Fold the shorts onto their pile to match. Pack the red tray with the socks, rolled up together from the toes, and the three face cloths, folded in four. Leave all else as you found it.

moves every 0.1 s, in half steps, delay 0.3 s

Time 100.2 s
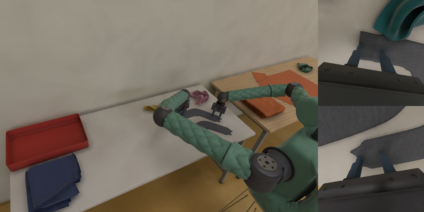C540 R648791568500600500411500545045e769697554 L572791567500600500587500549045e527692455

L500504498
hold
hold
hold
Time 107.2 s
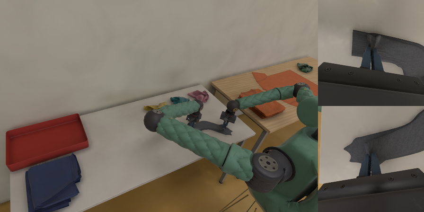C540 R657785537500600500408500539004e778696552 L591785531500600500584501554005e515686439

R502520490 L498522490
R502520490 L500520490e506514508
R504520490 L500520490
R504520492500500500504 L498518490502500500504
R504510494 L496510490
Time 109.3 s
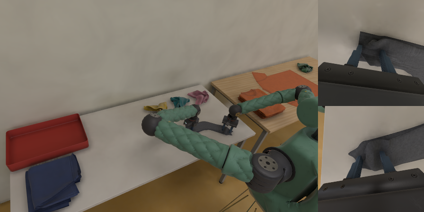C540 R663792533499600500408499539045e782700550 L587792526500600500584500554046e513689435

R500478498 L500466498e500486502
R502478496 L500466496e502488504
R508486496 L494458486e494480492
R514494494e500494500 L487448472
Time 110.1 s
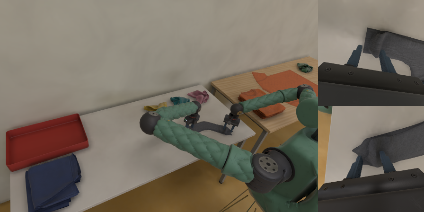C540 R665789533499600500408500539045e785698549 L585780522500600500584500554045e510683431

R500512498 L489450472
R500512500 L495462478
R500508498 L501466480
R500506498 L503466480
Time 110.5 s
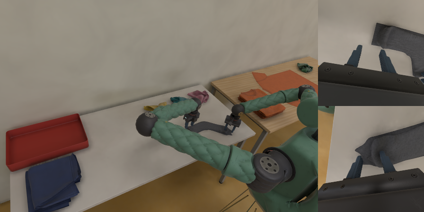C540 R667790532499600500408499539045e786698549 L581769516500600500584500554045e506677422

R500504498 L503464478
R500504498 L503468480
L500478488
hold
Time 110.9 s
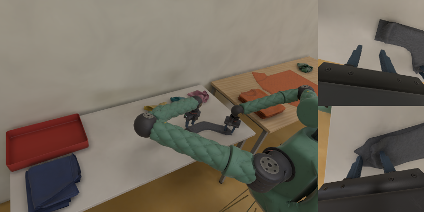C540 R667792532499600500408500539045e786699549 L581763513500600500584500554045e504674418

R500504498
R500504498500498498500
hold
hold
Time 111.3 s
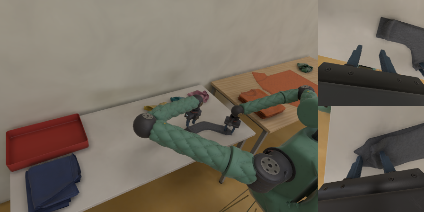C540 R667793532499600500408499539045e786699548 L581759510500600500584500554045e504672416

R500502498500500498495
R498502498500500498489
R496504498
R498504498498500500490
R498502498
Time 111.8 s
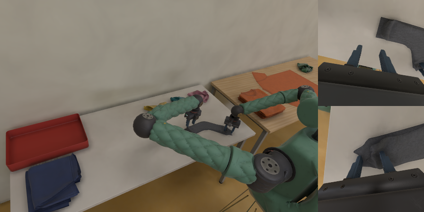C540 R666793532499600500408499539045e786699549 L581759510500600500584500554045e504672416

R498502498500500498497
R498504500
R498504500500500498493
R496502500
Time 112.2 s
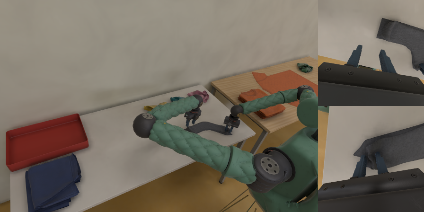C540 R666793533499600500408499539024e785699549 L581759510500600500584500554045e504672416

R496504500500500500495
R496504500
R498502500500500500497
R496504500
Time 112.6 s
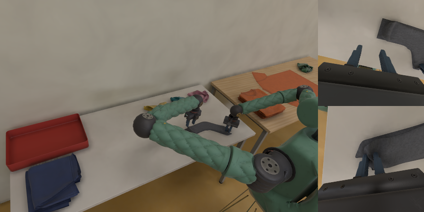C540 R665793533500600500408500539015e784699549 L581759510500600500584500554045e504672416

R496504500
R496502500
R496502500
hold
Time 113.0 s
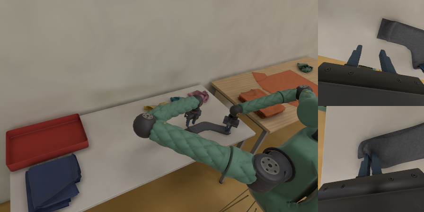C540 R664793533499600500408499539007e784699549 L581759510500600500584500554045e504672416

hold
hold
hold
hold
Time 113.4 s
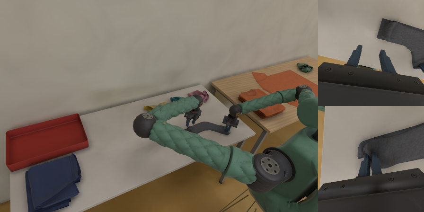C540 R664793533500600500408500539007e783699550 L581759510500600500584500554045e504672416

R498494500498502494500
R498486500494502488500
R496480500492500484500
R494478498492498482500
R494478498493500480500
R494480500493500480500
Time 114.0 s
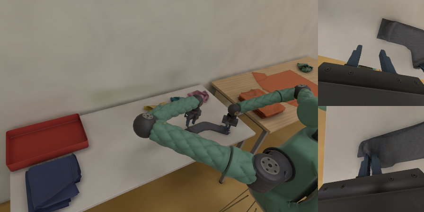C540 R663791534505600498408505539007e781699551 L581759510500600500584501554045e504672416

R492484502491500478500
R490488502491500476500
R488490504489500474500
R486488504489500472500e420498514
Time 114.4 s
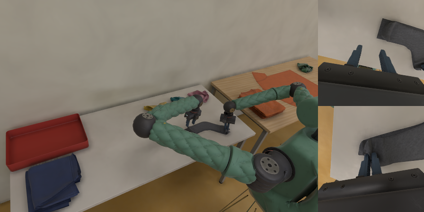C540 R662788534519598492410521538006e773696553 L581759510500600500584500554045e504672416

R486488504489500470500e418494514
R486490504489500472500
R486494506489500474500
R484494506491500476500
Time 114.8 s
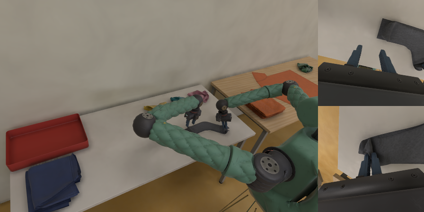C540 R659786535537591484416541536006e760695556 L581759510500600500584501554045e504672416

R486498504491500478500
R488502504493500480500e428498502
R488504504492500482500e428486502
R486504504494498482500e428490500
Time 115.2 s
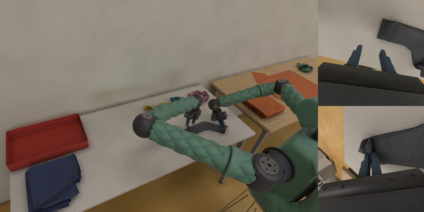C540 R656785537554581477425558532006e746695558 L581759510500600500584500554045e504672416

R486506504494500484500e434496498
R488508506494500486500e436498496
R488512506494500488500e438502494
R488512504496500490500e442502495
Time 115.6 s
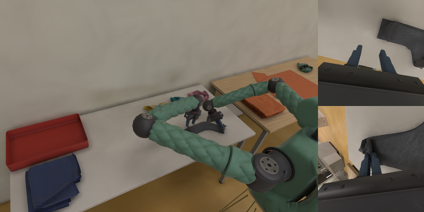C540 R653786538563573473433568528006e734693559 L581759510500600500584500554045e504672416

R494508502498500494500e460506495
Re478508497
hold
hold
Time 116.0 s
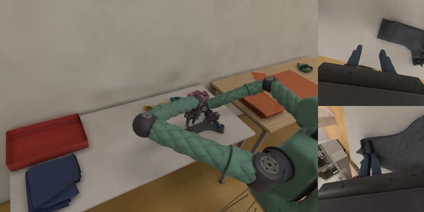C540 R650789539570565470440576526006e723691558 L581759510500600500584500554045e504671416

hold
hold
R504498500
hold
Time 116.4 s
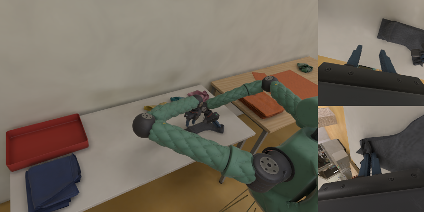C540 R650789539570565470441576525006e722691558 L581759510500600500584500554045e504672416

R504498500
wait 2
R498500502
R492502504
R490500504
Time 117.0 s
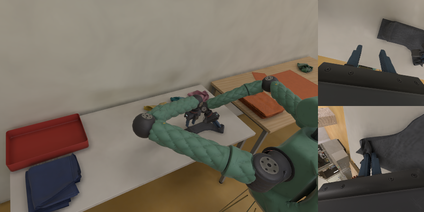C540 R650789539570565470440576525006e722691558 L581759510500600500584500554045e504672415

R494498502500500500497
hold
R504496498500500500508
R506494498
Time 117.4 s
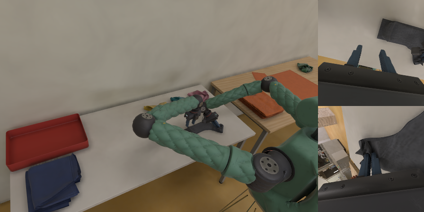C540 R648790540570565470441576525006e721691558 L581759510500600500584500554045e504672415

R508492496500500500515
R506492496
R504492498500500500503
R496486502502500502500
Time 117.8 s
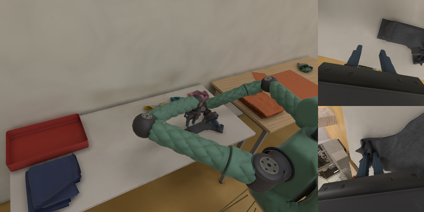C540 R648789540570564470441577525018e721691558 L581759510500600500584500554045e504672416

R488478504502500506503
R482472508504500510500
R482470508506500512500
R488472506506500516500
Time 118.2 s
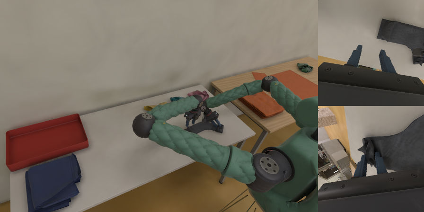C540 R648787540570565471440576526025e721690558 L581759510500600500584500554045e504672415

R496476502508500518505e518482502
R506478498509500524500
R510478496511500528503
R516482494513500532500
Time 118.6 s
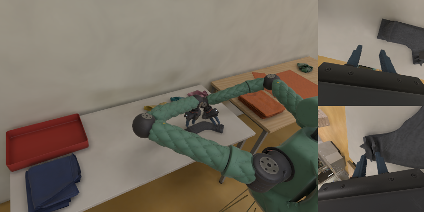C540 R644782541563573473433569528030e724687558 L581759510500600500584500554045e504672416

R516484494515500532503
R518486492513500534500
R518486492513500534500
R518488492513500534500e576498494
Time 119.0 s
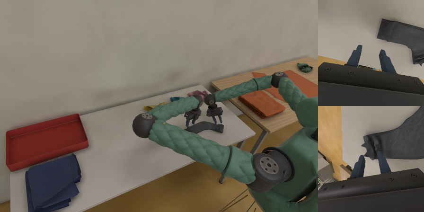C540 R646778541547586481420551533036e735682559 L581759510500600500584500554045e504672415

R518490492515500534505e578496492
R520492491513500534500e574506488
R520494491513500534500e578512486 Le504502510
R520498491513502532500e576518484
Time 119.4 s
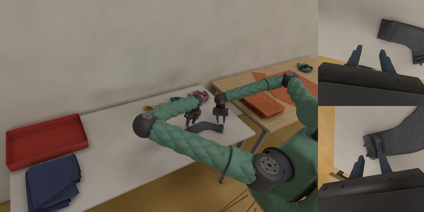C540 R650776539524597490411526537041e753680558 L581759510500600500584500554045e503672415

R518496492513502532504e572516482
R520504491513500532500e575522478 Le504512510
R520500491513500532500
R522500489513500530500
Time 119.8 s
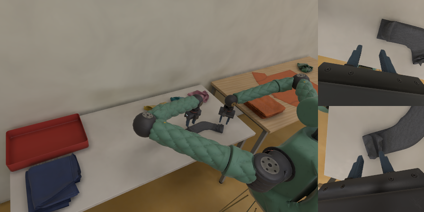C540 R653775538503600499408503539041e770680555 L581758510500600500584500554045e504671416

R522506489511500528504
R522506491511500530500
R522508489511500530500
R524510487513500528500
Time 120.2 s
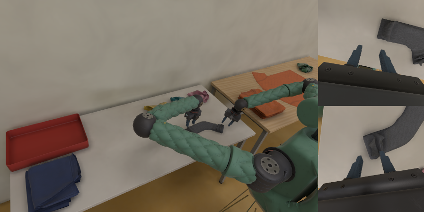C540 R658776536478597510411476538049e787684549 L581759510500600500584500554045e504671416

R522510489511500526500
R514506492508500516500
hold
hold
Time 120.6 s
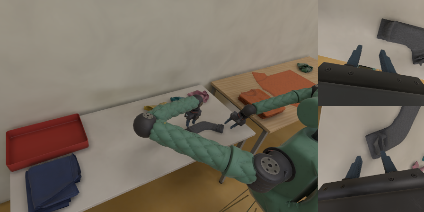C540 R663778534459589518418455535049e803690541 L581759510500600500584501554045e504671416

R498498498500500500500
R498500498500500500506
R496516496496502494500
R492532498494502486510
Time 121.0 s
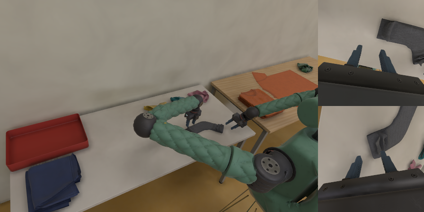C540 R664779534454587520420450534049e808693538 L581759510500600500584501554045e504672416

R488538500494502484500e443502533
R486534502494502484503
R484526504494500486500
R484518504494500488504
